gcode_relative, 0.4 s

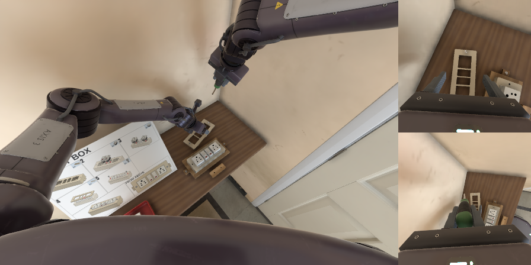R 620 -36 369, 43 14 -89, -47 -80 -36, 29. L 619 40 68, 40 -27 -87, -55 -84 0, 88. Base. Head 4 57. Camera 129 5 774, 55 4 -84, 7 -100 0

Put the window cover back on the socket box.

T1 G91 G1 X0.0 Y0.0 Z0.0 A0.0 B0.0 C0.0 S0.0
T2 G91 G1 X-0.4 Y-0.6 Z-38.8 A0.0 B-0.2 C0.2 S88.3
